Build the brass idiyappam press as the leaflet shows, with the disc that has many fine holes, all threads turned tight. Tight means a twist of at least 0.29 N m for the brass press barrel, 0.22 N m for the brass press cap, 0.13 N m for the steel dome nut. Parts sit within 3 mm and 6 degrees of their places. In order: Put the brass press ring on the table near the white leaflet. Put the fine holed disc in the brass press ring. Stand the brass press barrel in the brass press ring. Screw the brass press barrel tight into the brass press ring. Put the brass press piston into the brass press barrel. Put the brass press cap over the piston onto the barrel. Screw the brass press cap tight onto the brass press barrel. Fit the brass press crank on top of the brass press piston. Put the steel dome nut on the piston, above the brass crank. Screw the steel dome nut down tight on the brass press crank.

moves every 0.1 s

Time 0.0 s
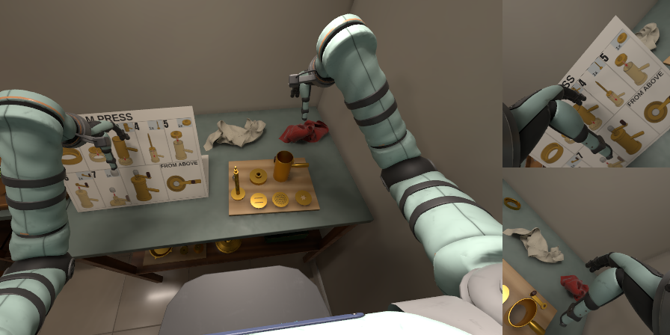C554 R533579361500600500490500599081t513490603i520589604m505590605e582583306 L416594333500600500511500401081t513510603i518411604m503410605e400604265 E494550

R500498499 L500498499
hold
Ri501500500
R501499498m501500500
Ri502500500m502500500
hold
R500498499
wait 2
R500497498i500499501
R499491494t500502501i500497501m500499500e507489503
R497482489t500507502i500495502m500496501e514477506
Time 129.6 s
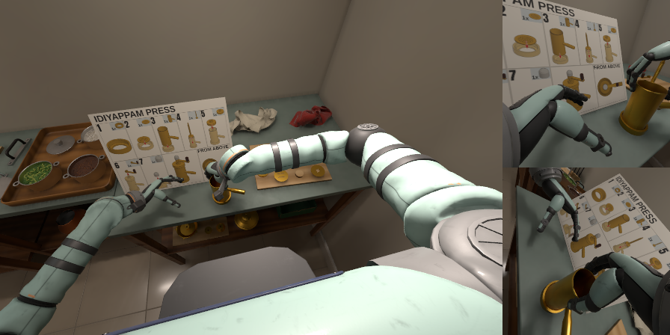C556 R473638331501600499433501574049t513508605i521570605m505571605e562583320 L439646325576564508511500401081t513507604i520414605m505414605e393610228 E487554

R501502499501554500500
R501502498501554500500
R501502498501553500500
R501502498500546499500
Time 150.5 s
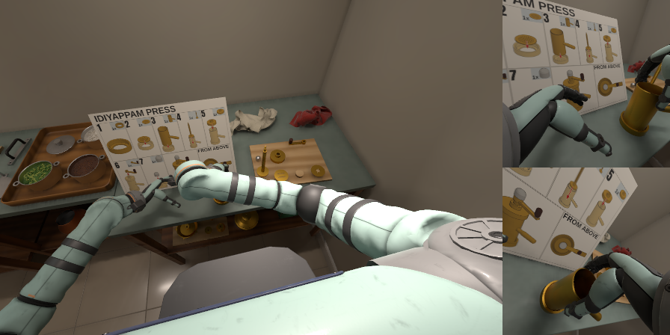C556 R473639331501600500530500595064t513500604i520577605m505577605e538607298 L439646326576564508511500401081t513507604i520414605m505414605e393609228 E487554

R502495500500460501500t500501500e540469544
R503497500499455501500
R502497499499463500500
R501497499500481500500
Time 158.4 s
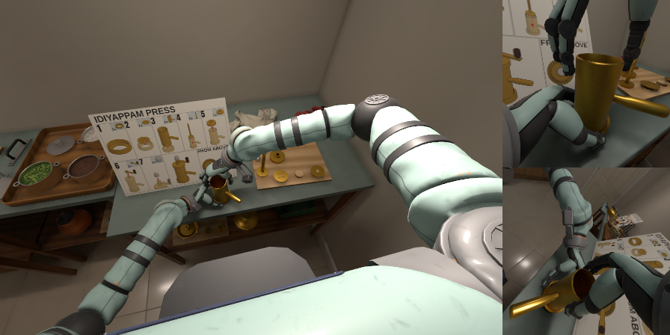C556 R473639330501600501400501497064t512501604i520577605m506577605e563567326 L472662330576564508510500401059t512494604i521426606m505420605e417621235 E487554

L500501500t502471495m500518498
hold
L500502499
L501503499
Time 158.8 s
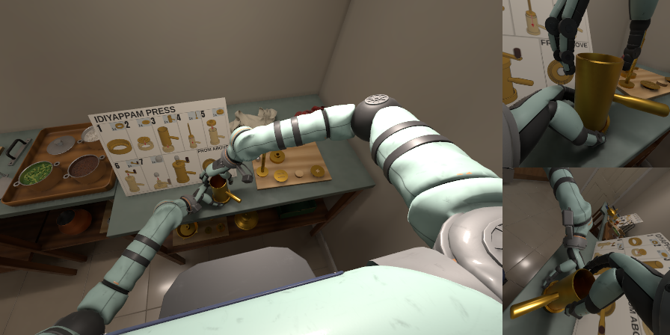C556 R473639330501600501400501497064t512501604i520577605m506577605e563567326 L472662330576564508510501400058t513494604i521426606m506420605e417621235 E487554

hold
hold
R499499501t500503500i500498500m500498500
R498499503t500506500i500495500m500495500 L500502500
Rt500506500i500495500m500495500
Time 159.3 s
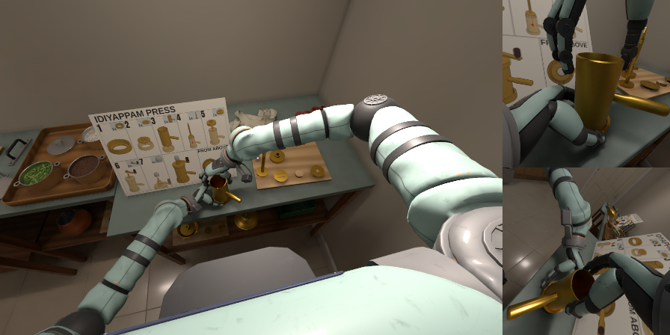C556 R473639331501600501400501497059t512503604i520575605m506575605e563567326 L472662330576564508510501400058t513494604i522426606m506420605e416621236 E487554

Rt500506500i500495500m500495500
Rt500501500i500495500m500495500
Ri500495500m500495500
Rt500501500i499500500m500500501
Rt501507500i499498500m500499500
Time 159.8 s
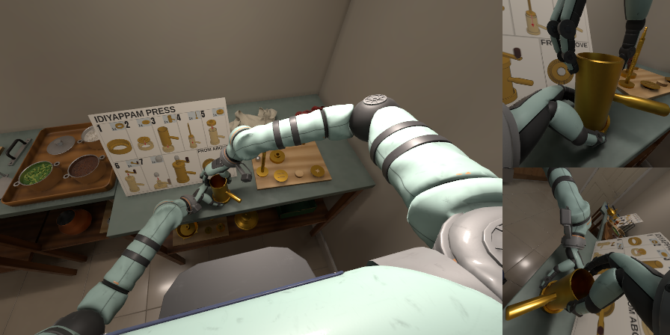C556 R473639331501600501400501497053t512505604i520571605m506570606e563567326 L472662330576564508510501400058t513494604i522426606m506420605e417621236 E487554

Rt501512500i499496500m500497499
R501498500500501500500t501514500i500494500m500495499
R501499499500507500500
R500499499500514500500i500493500m500494499
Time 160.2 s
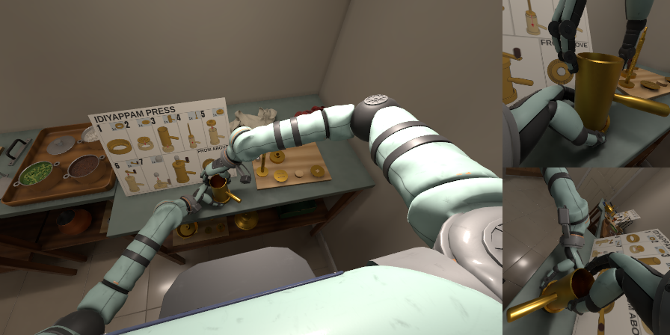C556 R473639331501600501400501504050t511508605i521570605m506570605e563567326 L472662330576564508510501400058t513494604i522426606m506420605e416621236 E487554

R500499499500521500500t502512499
R500499500500527500500
R500499500500530500500t507512499
R500499499500531500500
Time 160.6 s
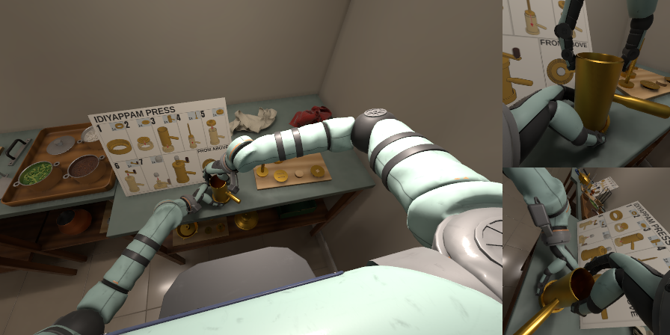C556 R473639331501600500410501543049t507508604i521570606m506570605e565574324 L472662330576564508509501400058t513494604i522426606m506420605e416621236 E487554

R499498498500531500500t512512499i498493499m499494499
R499498498501531500500
R499499498501531500500 Lt503471495i496511499
R499499498500530500500
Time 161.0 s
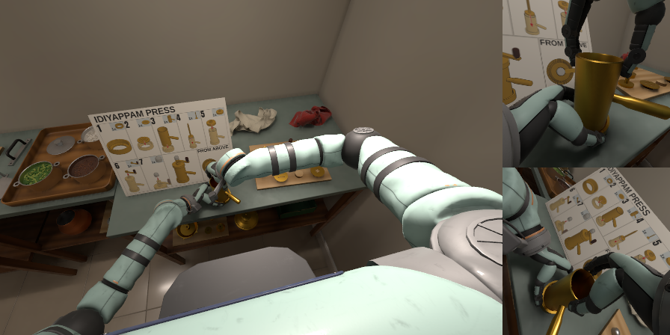C556 R473639331500600499438501579050t511507604i521569605m505570605e562583320 L472662330576564508509501400058t512494604i521426605m506420605e416621236 E487554

R500499499500530500500
R500499499500530500500
R500499499501525499500e481514492
R500499500501518499500
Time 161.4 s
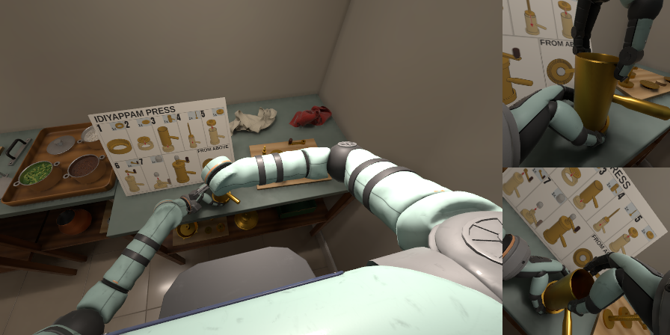C556 R473638331500600500473500596050t512507604i521569605m505569605e555590316 L472662330576564508509501400058t513494604i521426605m506420605e416621236 E487554

R500499500500510499500
R500499499500504500500i498495500
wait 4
Lt504471495
R500500501
